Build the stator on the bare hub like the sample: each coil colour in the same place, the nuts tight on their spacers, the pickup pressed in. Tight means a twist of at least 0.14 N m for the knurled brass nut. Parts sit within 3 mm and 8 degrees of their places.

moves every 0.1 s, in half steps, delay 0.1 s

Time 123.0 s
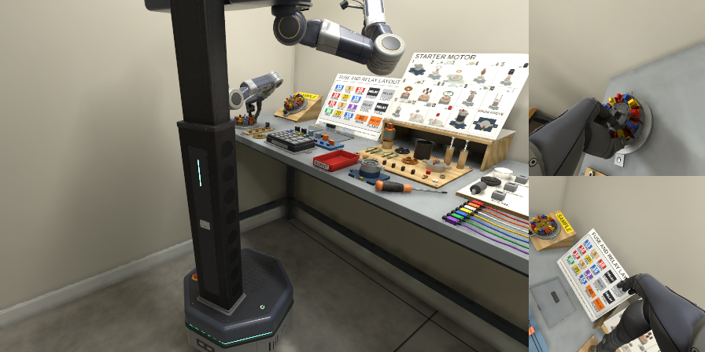C524 R601511576500600500549500587096t515488623i521606624m504606625r487607622l472604602e589510494 L481591651493600502592507463004t515467625i516441626m506455563r489457556l478459551e459556581

Lt500503500i500496500
hold
Lt500501500m500500502r500501502l500501502
Lm500502507r500502506l500502505
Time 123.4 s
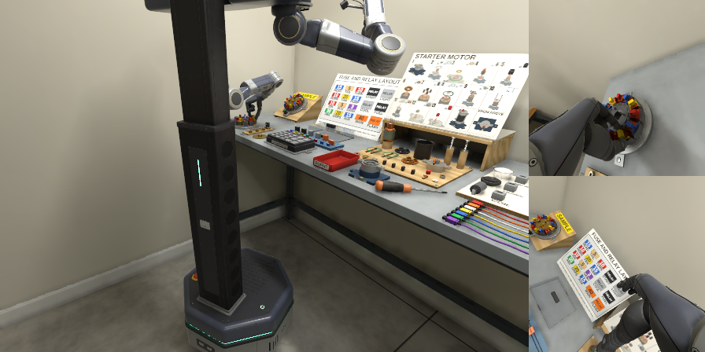C524 R601511576500600500549500587096t515488623i521606624m504606625r487607622l472604602e589510494 L481591651493600502592507463009t515470625i516437626m506455563r489457556l478459551e459556581

Lm500501504r500501504l500501504
Lm500501506r501503504
L497492499m500500505r501502504l501500502
L496480497m500500505
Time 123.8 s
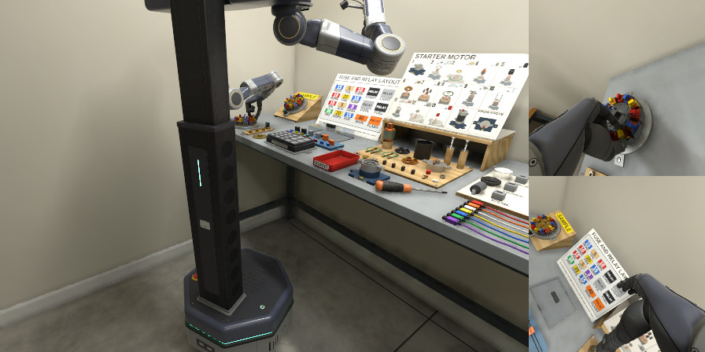C524 R601511576500600500549500587096t515488623i521606624m504606625r487607622l472604602e589510494 L481591651494600502592507463009t515470625i516436626m507456568r490459561l478460555e459556581

L499462489r500500502
L503448474m500500502r500499501l500500502e511496490
L503450470r499499501e522494478
L501466475l500500502e526492471
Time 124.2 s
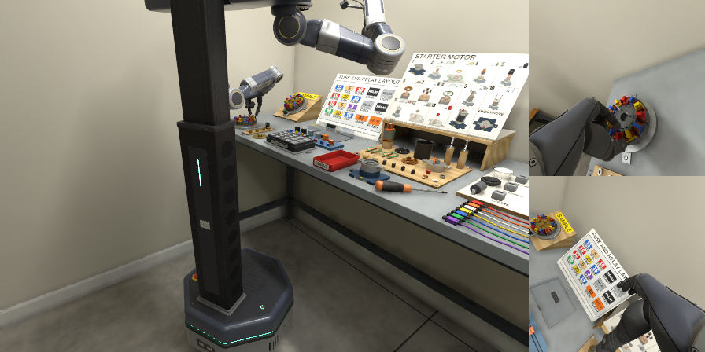C524 R601511576500600500549500587096t515488623i521606624m504606625r487607622l472604602e589510494 L481583648494600503592507463009t515470625i516436626m507456574r491461564l479460557e460556580

L499482485r500500501e519492479
Lr500500501
Ll500501501
hold
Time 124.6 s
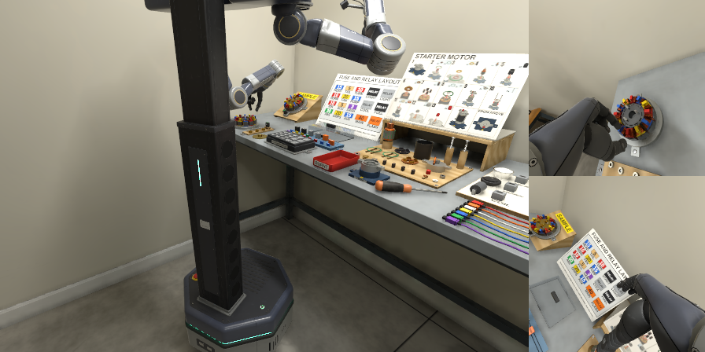C524 R601511576500600500549500587096t515488623i521606624m504606625r487607622l472604602e589510494 L482578645494600503592507462009t515470625i516436626m507456574r490460566l478460559e463554575

L497498499
Lt500501500i499498500
Lt500511502i499486502
Lt500526502i499471501
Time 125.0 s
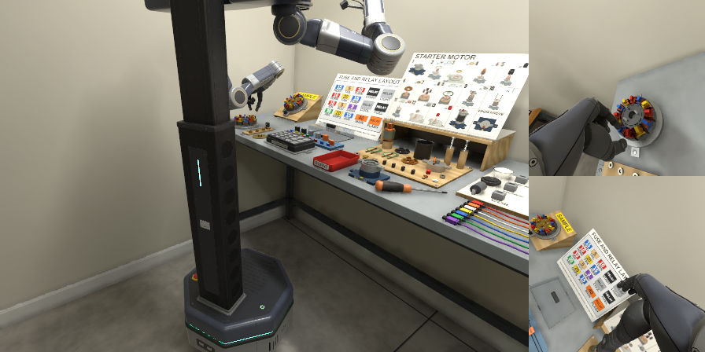C524 R601511576500600500549500587096t515488623i521606624m504606625r487607622l472604602e589510494 L482578645494600502592507463009t515470625i516436626m507456574r490460566l478461560e464554575

Lt501535499i500464498
Lt501531496i501473495
L497500499i501486496
Lt500508498
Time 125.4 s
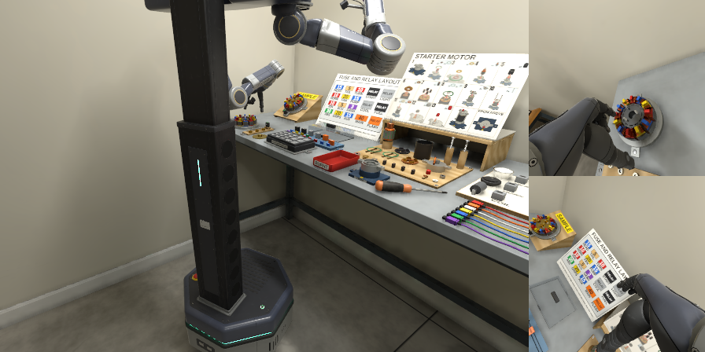C524 R601511576500600500549500587096t515488623i521606624m504606625r487607622l472604602e589510494 L482578645494600502592507463055t515500626i515403626m507456574r490460566l478461560e464554576

Li500498500
hold
hold
L497500495499510498500t500495501i500512502e498504487
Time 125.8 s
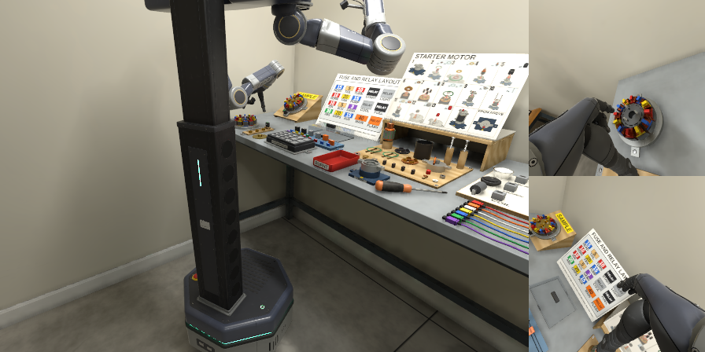C524 R601511576500600500549500587096t515488623i521606624m504606625r487607622l472604602e589510494 L482578645494600502592507463072t515512623i515394623m507456574r490460566l478461560e464554575

L499500489499524498500t500489501e493510472
L501500479497542499500t500486501i500512501e479516457
L500502473496558500500t500488498i500511491e454524458
L501502470496566500500t500489492i500511488e435530468
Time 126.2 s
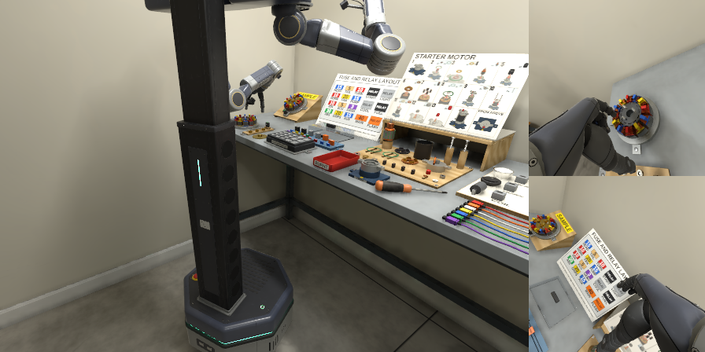C524 R601511576500600500549500587096t515488623i521606624m504606625r487607622l472604602e589510494 L482578643495600502587506451058t515504624i515405626m507456574r490460566l478461560e461557570

L501502470497566499500t500487484i501511483
L502502472497566499500t500490485i501510489
L504502471497568499500t501489490i501511495
L504502471497568499500t500494496i500503498
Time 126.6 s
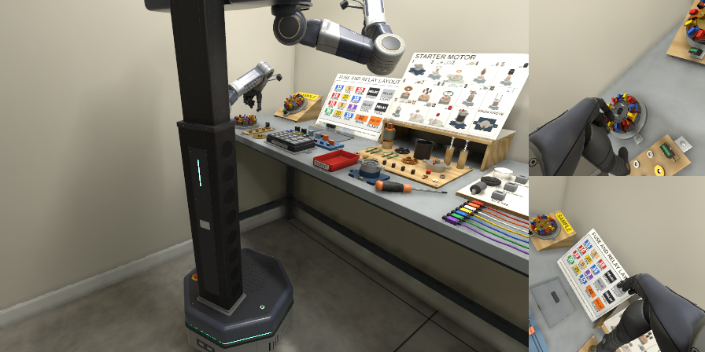C524 R601511576500600500549500587096t515488623i521606624m504606625r487607622l472604602e589510494 L483579637496600502552504415033t516487613i516421610m507456574r490460566l478461560e445563564

L503502470496568500500t501487496i502510497m500500498r500500498l501499498
L503502470496566500500t500497499i500503500m499500500r500499500l501500500
L504502471496566497500t501499500r500500501
L504502471498568496500m500500501r500500501
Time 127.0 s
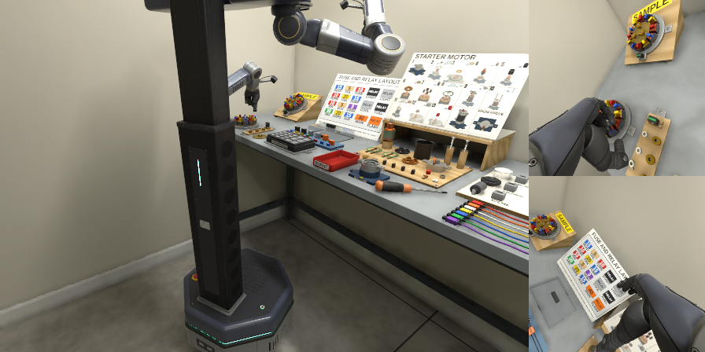C524 R601511576500600500549500587096t515488623i521606624m504606625r487607622l472604602e589510494 L485579630496600501496501400015t516474605i517432606m506456573r490460565l479461559e428565562

L504502471499568498500t501497499i501505498m500500499r500500499l500500499
L504502471497566499500t500499500i500499500m501500500r500500499l500500499
L503504470497566499500r500500501l500499500
L503504470499568498500m500500501r500500501l500500501
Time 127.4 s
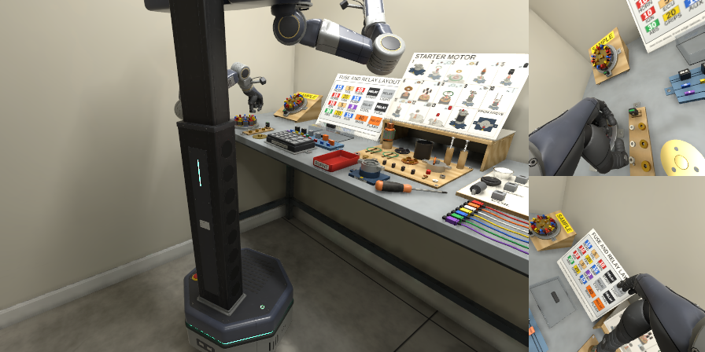C524 R601511576500600500549500587096t515488623i521606624m504606625r487607622l472604602e589510494 L486580624498600501452500412015t517475606i517433607m506456574r490460566l479461559e416564560

L505510466499566498500
L507528456499560498500
L509548446499554498500
L509560442497544499500
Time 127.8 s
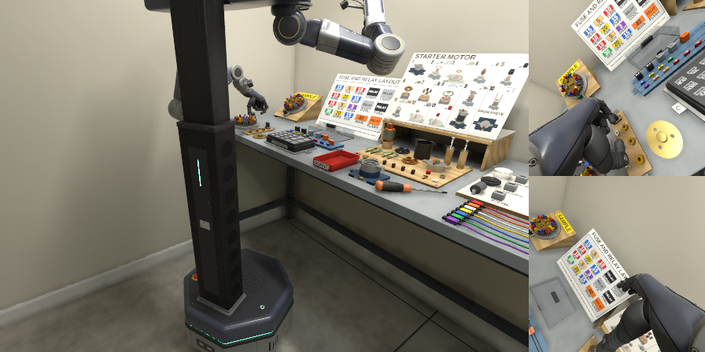C524 R601511576500600500549500587096t515488623i521606624m504606625r487607622l472604602e589510494 L488583615499600501413500451017t517475606i517430608m506457574r490460566l479461560e411563558

L507564443499532498500
L506552454499522498500
L505534469499514498500
L501516484
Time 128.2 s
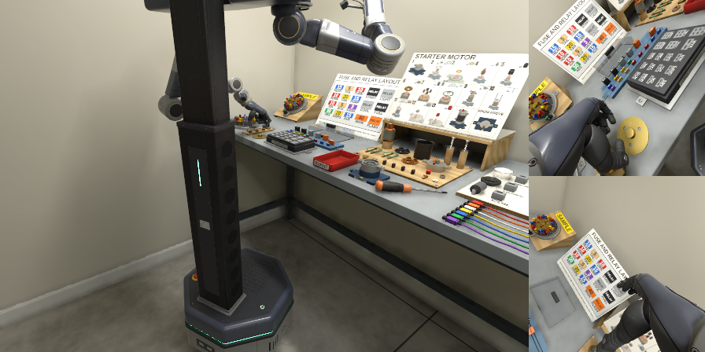C524 R601511576500600500549500587096t515488623i521606624m504606625r487607622l472604602e589510494 L490596604500600500403500476017t517475606i517430608m506457574r490460566l479461560e401560557

L497506495500502500500
hold
hold
L500510500
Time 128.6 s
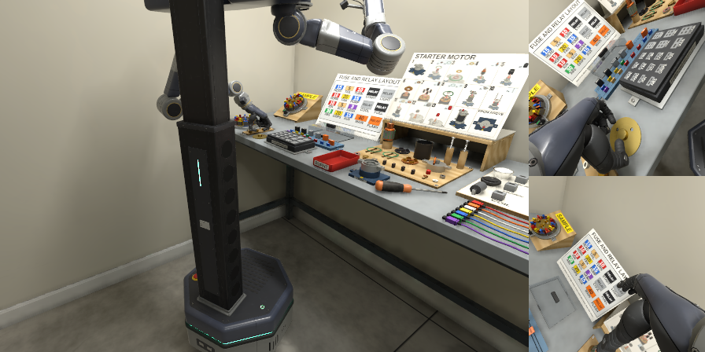C524 R601511576500600500549500587096t515488623i521606624m504606625r487607622l472604602e589510494 L491599602500600500402500479017t517475606i517430608m506457574r490460566l479461560e400559558

L502522499
L500526500e496500506
L498526501e496498506
L497516499e499498503
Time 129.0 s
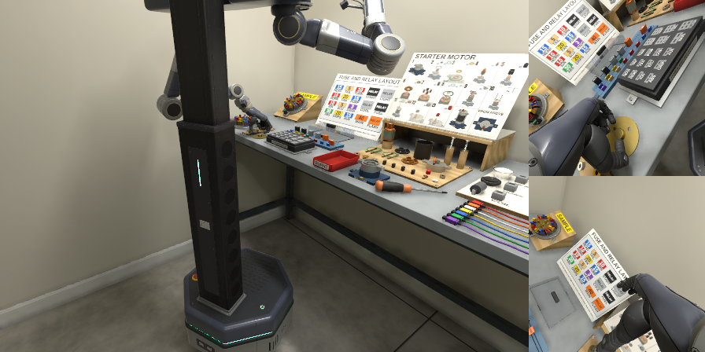C524 R601511576500600500549500587096t515488623i521606624m504606625r487607622l472604602e589510494 L491603602500600500402500479017t517475606i517430608m506457574r490460566l479461560e400559558

hold
hold
Lt500496500i500504500
Lt500495500i500505500
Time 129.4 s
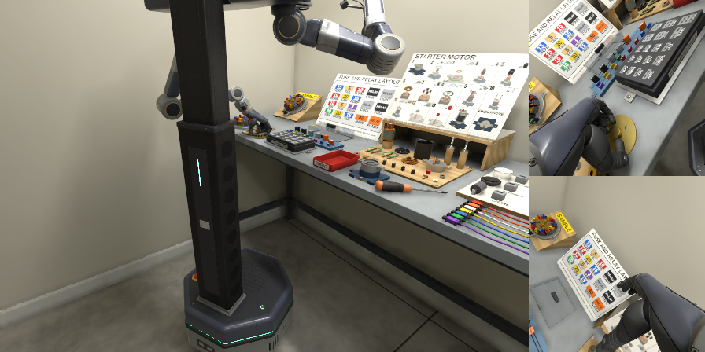C524 R601511576500600500549500587096t515488623i521606624m504606625r487607622l472604602e589510494 L491605602500600500402500479017t517475606i517430608m506457574r490460566l479461560e399559558

hold
Li501505500
Lt500503500i501505500
Lt500504500i501505500
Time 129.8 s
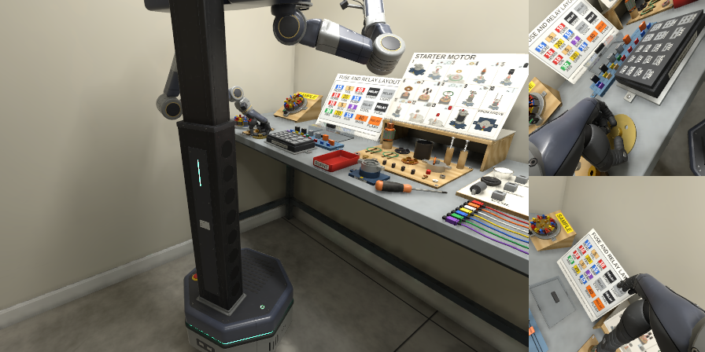C524 R601511576500600500549500587096t515488623i521606624m504606625r487607622l472604602e589510494 L491605602500600500402500479009t517471606i518436608m506457574r490460566l479461560e399559558

Lt500502500i500501500
Lt501497499i500502499m500500499r500500499l500500499
Lt501494499i501503498m500500497r500500497l501500497
Li500504498
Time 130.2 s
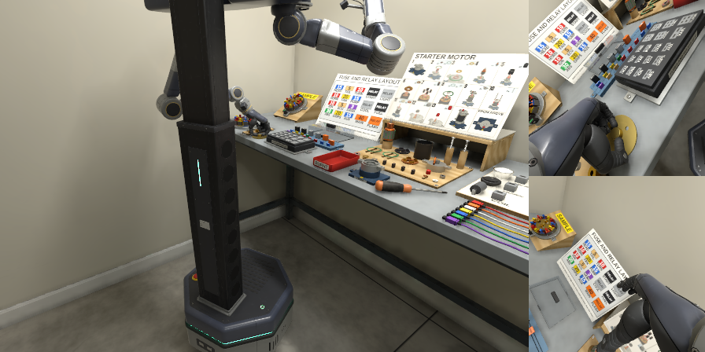C524 R601511576500600500549500587096t515488623i521606624m504606625r487607622l472604602e589510494 L491605602500600500402500479010t517473606i518439608m506457574r490460566l479461560e399559558

L497496499t500495499i500504498m500500497r500500497l501499497
L497482499i500505498m500500497r500500497l501500497
L498462501t500498499i501504499m500500497r500500497
L500432500t500499499i501503499m500500497r500500497l500500498
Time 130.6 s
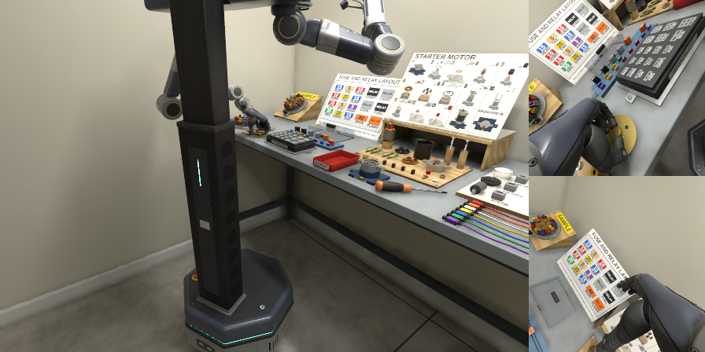C524 R601511576500600500549500587096t515488623i521606624m504606625r487607622l472604602e589510494 L491602602500600500402500479007t518470607i518439608m506456570r490460562l479461555e399559558

L496412504m500500497r500499498
L483424533498502501500i500504498l500499499
L472450565498504501500t499498499r500498499
L465476587500504500500i501505497m500499499
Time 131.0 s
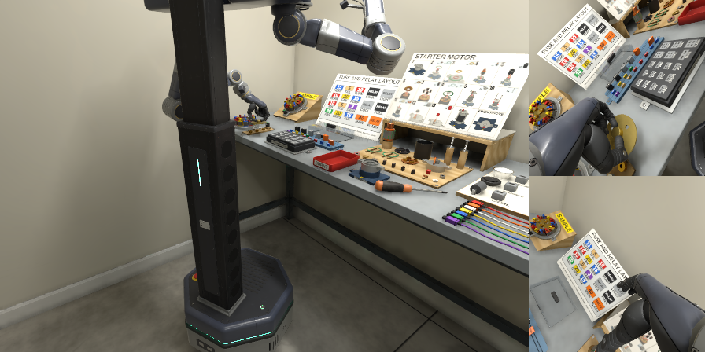C524 R601511576500600500549500587096t515488623i521606624m504606625r487607622l472604602e589510494 L489586607500600500402500479007t518470607i518439608m506456566r490459559l479460554e406561558

L459492597500506500500t499497498m500499499r499499499l500499499
L456498600500506500500i501506497m500499498r499499498
L458500599500506500500t500497498l500499498
L457500597501506502500i501505497m500500498r500499498
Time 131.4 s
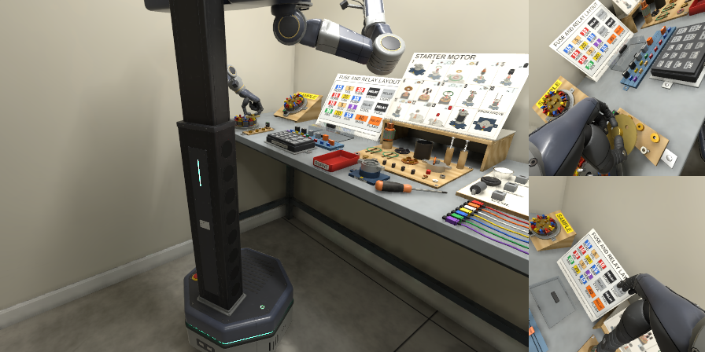C524 R601511576500600500549500587096t515488623i521606624m504606625r487607622l472604602e589510494 L480584629501600499401501483008t518470607i518439608m506455565r490458558l478459553e429565561

L457498597501506502500
L459498597503506501500
L462502590503506501500
L473512558
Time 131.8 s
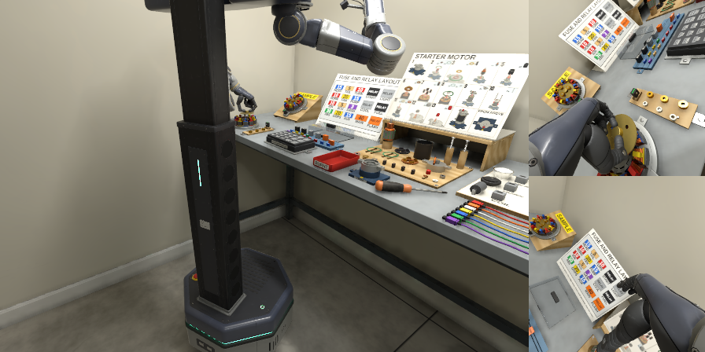C524 R601511576500600500549500587096t515488623i521606624m504606625r487607622l472604602e589510494 L472585650501600499401500488008t518469607i518438608m506455563r490457557l478458551e451560578

L486522525
L496516504502502499500
L499504498
hold
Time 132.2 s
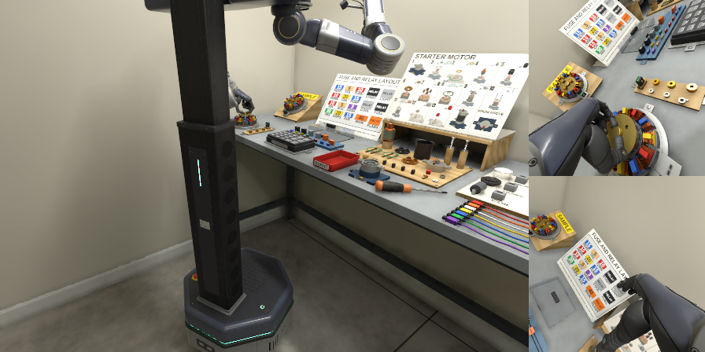C524 R601511576500600500549500587096t515488623i521606624m504606625r487607622l472604602e589510494 L469588656501600500401501490008t518469607i518438608m506455563r490457557l478458551e453557586

hold
L497498499501500502500
L497500499506502504500
L500500500511506504500e503502492
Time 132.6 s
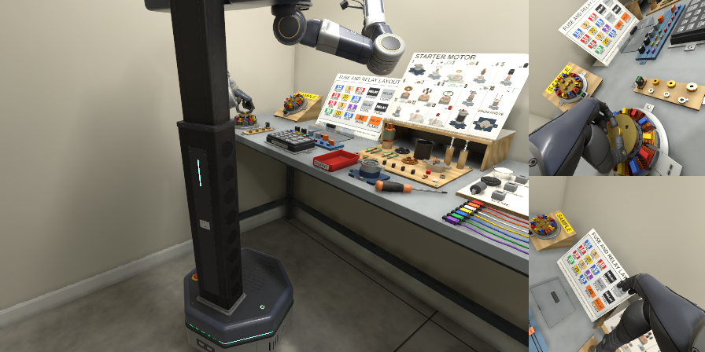C524 R601511576500600500549500587096t515488623i521606624m504606625r487607622l472604602e589510494 L469588656500600500401500490008t518469607i518438608m506455563r490457557l478458551e453557586

L500500500
L497502499504502498500
L497506499
L497508499500500500500
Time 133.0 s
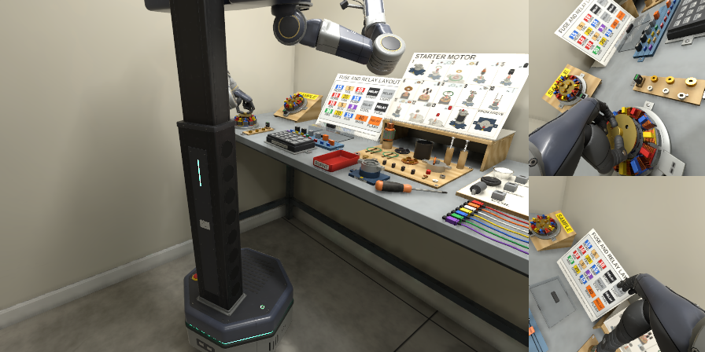C524 R601511576500600500549500587096t515488623i521606624m504606625r487607622l472604602e589510494 L470589657499600506400500493008t518469607i518438608m506455563r490457557l478458551e452558584

L497510499
L499510498
L499510498
L497510499
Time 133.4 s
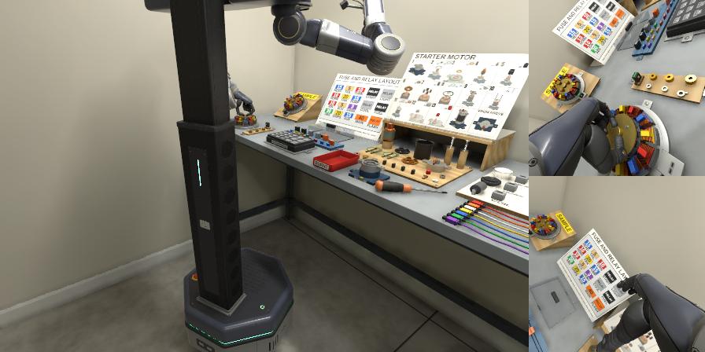C524 R601511576500600500549500587096t515488623i521606624m504606625r487607622l472604602e589510494 L470592657499600505400499493008t518469607i518439608m506455563r490457557l478458551e452558583

L497510499
L497510499
L497506499
hold
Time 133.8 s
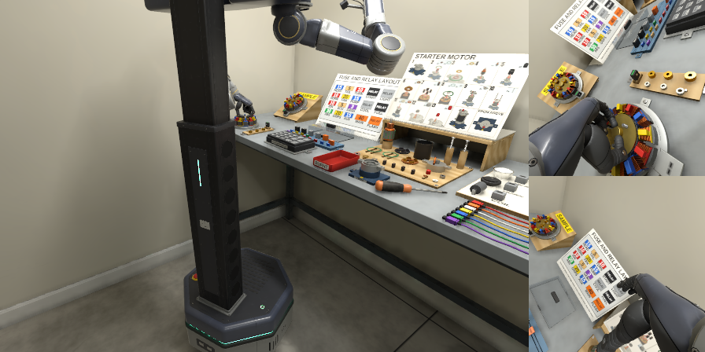C524 R601511576500600500549500587096t515488623i521606624m504606625r487607622l472604602e589510494 L470594657499600505400499493008t518469607i518438608m506455563r490457557l478458551e451559583

hold
L499500498t499498498i500504498
Lt500499499i500502499
Lt500501500i500499500
Lt500503500i500498500
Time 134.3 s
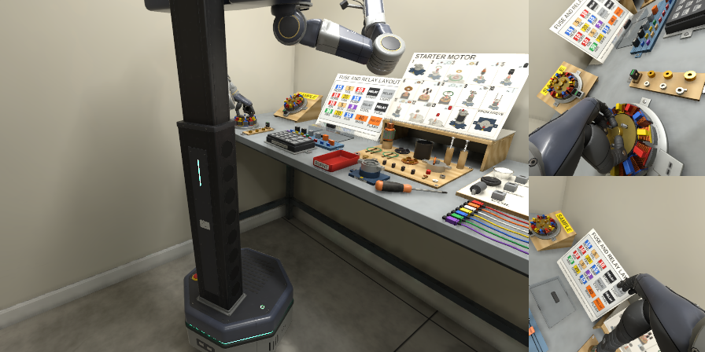C524 R601511576500600500549500587096t515488623i521606624m504606625r487607622l472604602e589510494 L470594657499600505400499493008t518469607i518438608m506455563r490457557l478458551e451559583

L497498499t500504500i500496500
Li500497500
hold
Lt500503501
L495498498t500502501i500500501
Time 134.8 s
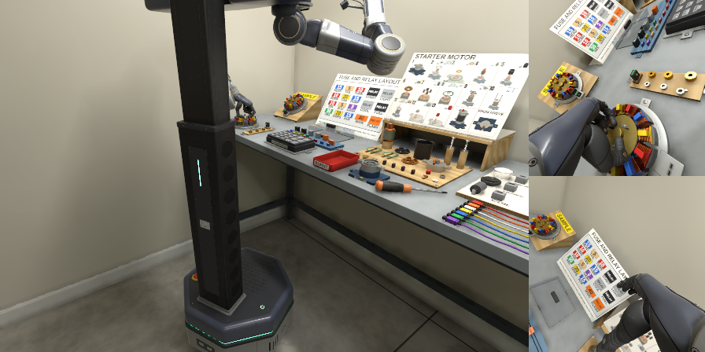C524 R601511576500600500549500587096t515488623i521606624m504606625r487607622l472604602e589510494 L470594657499600505400499493011t518471606i518435608m506455563r490457557l478458551e451559583

L496486497i500501500
L497472495500502500500t500503501
L502462477498520501500t500499500i500499499m500501503r500501502l500501501
L506464454496538500500i500499500m500500506r500501504l500502504
